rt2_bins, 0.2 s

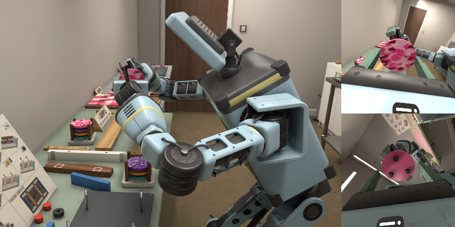R 474 -74 340, 0 100 -1, -50 -1 -87, 104. L 473 -46 341, -1 -100 0, -100 1 0, 91. Base. Camera 448 1102 604, -10 -94 -32, -100 10 2

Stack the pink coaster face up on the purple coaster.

0 128 126 128 128 128 128 14 127 152 123 135 120 119 67 128 128 128
